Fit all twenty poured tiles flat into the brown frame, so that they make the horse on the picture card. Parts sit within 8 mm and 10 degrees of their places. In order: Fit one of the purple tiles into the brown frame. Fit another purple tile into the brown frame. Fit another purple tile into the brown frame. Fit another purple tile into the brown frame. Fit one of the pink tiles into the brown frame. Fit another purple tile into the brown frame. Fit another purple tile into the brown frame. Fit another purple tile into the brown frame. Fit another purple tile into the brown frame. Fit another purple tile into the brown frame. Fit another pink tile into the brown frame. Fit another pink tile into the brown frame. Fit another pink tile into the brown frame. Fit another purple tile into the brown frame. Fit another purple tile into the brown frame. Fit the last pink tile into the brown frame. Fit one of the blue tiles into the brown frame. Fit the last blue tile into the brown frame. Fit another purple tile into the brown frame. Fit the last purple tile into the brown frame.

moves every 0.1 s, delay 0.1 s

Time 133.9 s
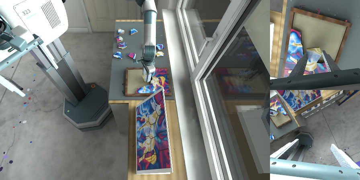C560 R420613326500600500441500419128e345560289 L525738409500600500465500594057e518631484

hold
L499501499500501499500
hold
hold
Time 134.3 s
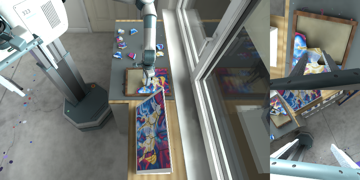C560 R420613326500600500441500419128e345560289 L525739406500600500469500595057e518632482

hold
hold
hold
L500499502
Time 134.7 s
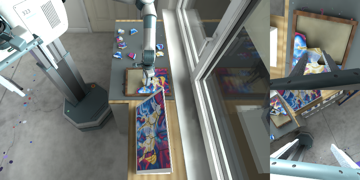C560 R420613326500600500441500419128e345560289 L525739406500600500469500595057e518632481

hold
hold
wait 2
L498502502500501500500
L497504503500502500500
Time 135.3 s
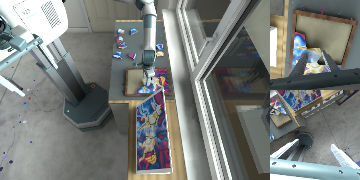C560 R420613326500600500441500419128e345560289 L525740406500600500469500595057e518632482

L497506503
L498506502
L500505501
L501504500
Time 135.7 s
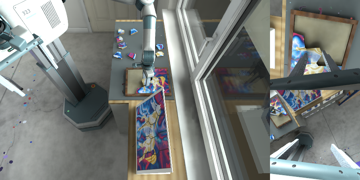C560 R420613326500600500441500419128e345560289 L524742407500600500471500596057e518633482

L501503499
L501502499
L500501499
hold
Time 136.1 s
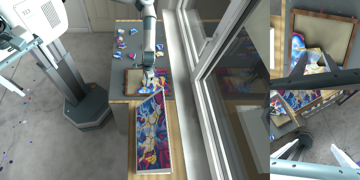C560 R420613326500600500441500419128e345560289 L525743407500600500471500596057e518633481

hold
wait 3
L499501499
L499501499500500500510
L499501499500500500509
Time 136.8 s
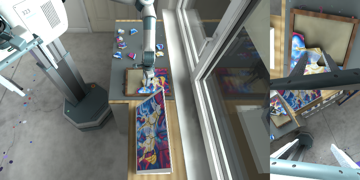C560 R420613326500600500441500419128e345560289 L525743407500600500471500596057e518633481

hold
hold
L499499501
L498494502
L496487507
